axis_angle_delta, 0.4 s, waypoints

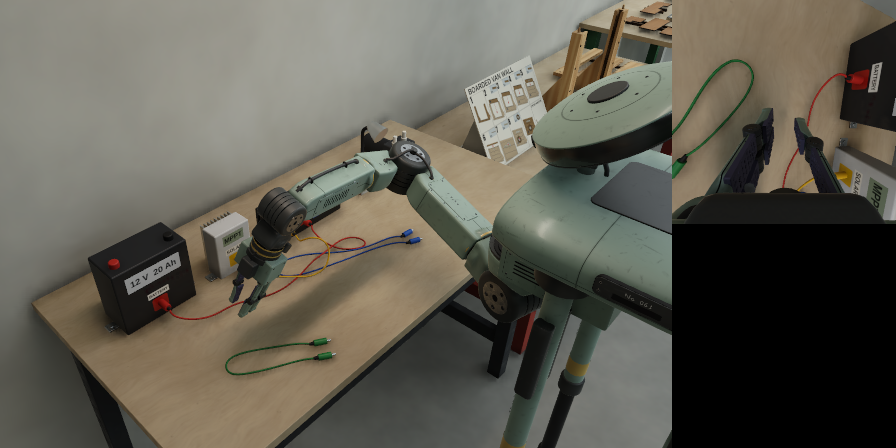R 643 363 916, 29 27 -92, 94 9 32, 27. Base. Camera -128 875 1767, 56 -58 -59, -72 -69 -1

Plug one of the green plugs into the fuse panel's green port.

position: -3.8 -2.6 -0.1; rotation: -0.30 -0.23 0.93 41.4
base: 0.0 0.0 0.0
